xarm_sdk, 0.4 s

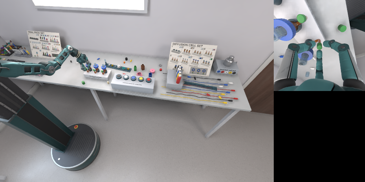R 158 549 121, 0 0 -100, -85 -53 0, 26, tips 0 -21 152, 18 11 153, -18 11 152. Base. Camera 888 -295 986, -16 60 -79, 98 21 -3
arm.set_servo_cartesian([157.5, 548.8, 121.2, 179.8, 0.1, -57.8])
arm.set_gripper_position(148)
arm.move_thumb(0.0, -21.4, 152.2)
arm.move_index(18.3, 10.6, 152.5)
arm.move_middle(-18.3, 10.5, 152.2)
base.move(0.0, 0.0, 0.0)

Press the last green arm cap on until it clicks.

arm.set_gripper_position(79)
arm.move_thumb(0.0, -15.4, 152.2)
arm.move_index(11.7, 6.6, 152.7)
arm.move_middle(-12.8, 7.7, 152.4)
